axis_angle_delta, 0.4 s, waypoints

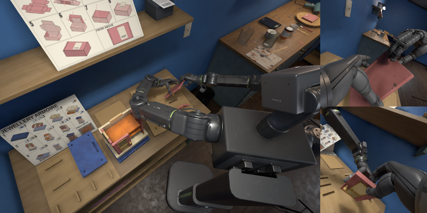R 507 254 259, 4 51 -86, 37 79 49, 20, tips 12 22 104, 20 55 106, 6 54 106, -9 33 55, -18 32 50. L 508 293 200, -31 -82 -48, -95 29 12, 81, tips 1 13 100, 20 -110 92, 1 -96 106, -12 -105 96, -27 -95 81. Base. Camera -196 332 1069, 53 4 -85, 14 -99 4

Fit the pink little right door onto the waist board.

right position: 0.0 0.3 -0.6; rotation: 0.56 -0.83 0.06 0.4; gripper: 0.5; thumb: 0.0 0.6 0.0; index: 0.0 -1.0 0.0; middle: 0.0 -1.0 0.0; ring: 0.0 0.0 0.0; little: 0.0 0.0 -0.1
left position: 0.0 -0.1 0.1; rotation: 0.93 -0.37 0.00 0.1; thumb: 0.0 -0.7 0.2; index: 0.0 0.0 0.0; middle: 0.0 0.7 0.2; ring: 0.0 0.0 0.0; little: 0.0 -0.1 -0.1
base: 0.0 0.0 0.0
